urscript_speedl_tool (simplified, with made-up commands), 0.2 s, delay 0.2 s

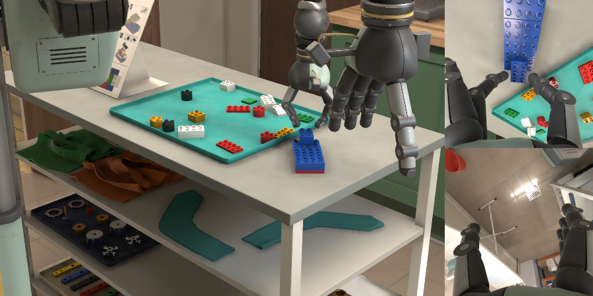R 189 358 838, 0 100 0, -29 0 96, 126, tips 0 -75 145, 23 74 147, 0 74 147, -23 74 147. L 189 621 1565, 0 100 0, -100 0 2, 32, tips 0 25 145, 23 -98 133, 0 -25 148, -23 -101 130. Base. Camera 702, 0 40 92, 100 1 0

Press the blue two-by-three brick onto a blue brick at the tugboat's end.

right: speedl(in_tool([0.000, 0.000, 0.000, 0.00, 0.00, 0.00]), a=5)
right: rq_move(0)
right: set_thumb([0.000, 0.000, 0.000])
right: set_index([0.000, 0.000, 0.000])
right: set_middle([0.000, 0.000, 0.000])
right: set_ring([0.000, 0.000, 0.000])
left: speedl(in_tool([0.000, 0.000, 0.000, 0.00, 0.00, 0.00]), a=5)
left: rq_move(247)
left: set_thumb([0.000, 0.000, 0.000])
left: set_index([0.000, 0.000, 0.000])
left: set_middle([0.000, 0.017, -0.005])
left: set_ring([0.000, 0.000, 0.000])
set_base([0.000, 0.000, 0.00])
